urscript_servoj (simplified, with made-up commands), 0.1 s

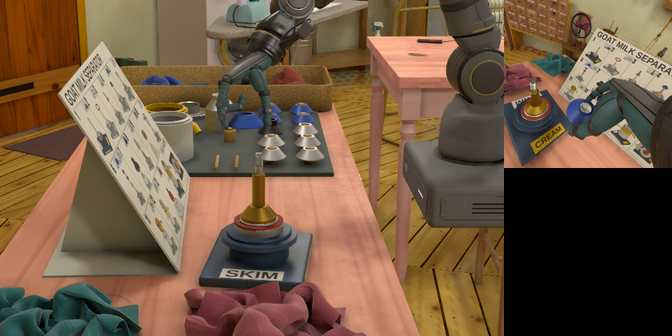R joints -3 13 23 103 23 25 -2, 490 266 1008, -12 40 -91, 96 27 -1, 37, tips 13 4 105, 13 72 105, 5 37 61. Torso joints 510. Base. Camera 466 1541 1343, 1 -95 -31, -100 -1 0
servoj([-0.0439, 0.2343, 0.4014, 1.8036, 0.3980, 0.4424, -0.0287])
rq_move(137)
set_thumb([0.013, 0.004, 0.105])
set_index([0.013, 0.072, 0.105])
set_middle([0.005, 0.037, 0.061])
set_torso([0.510])
set_base([0.000, 0.000, 0.0000])

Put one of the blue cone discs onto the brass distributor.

servoj([-0.2399, 0.3176, 0.3677, 1.6477, 0.2311, 0.4796, 0.1768])
rq_move(142)
set_thumb([0.013, 0.005, 0.105])
set_index([0.013, 0.070, 0.105])
